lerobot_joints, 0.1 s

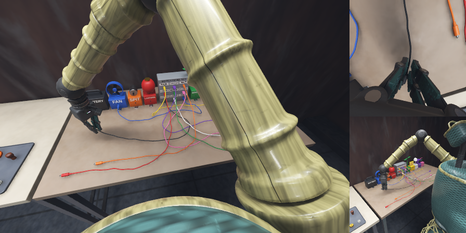R joints 132 -13 44 92 -34 -47 18, 653 265 75, 3 3 -100, -73 69 0, 11. Torso joints 558. Base. Head -13 44. Camera 130 -18 589, 70 -16 -70, -22 -98 0
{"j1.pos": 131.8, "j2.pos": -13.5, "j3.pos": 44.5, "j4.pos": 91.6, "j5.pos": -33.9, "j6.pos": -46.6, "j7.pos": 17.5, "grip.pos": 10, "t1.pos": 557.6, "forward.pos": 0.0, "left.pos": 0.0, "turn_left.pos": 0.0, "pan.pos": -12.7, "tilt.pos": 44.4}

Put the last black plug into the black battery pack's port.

{"j1.pos": 132.0, "j2.pos": -15.3, "j3.pos": 43.0, "j4.pos": 88.9, "j5.pos": -30.9, "j6.pos": -47.2, "j7.pos": 23.8, "grip.pos": 0, "t1.pos": 557.2, "forward.pos": -0.1, "left.pos": 0.0, "turn_left.pos": 0.0, "pan.pos": -12.7, "tilt.pos": 44.4}
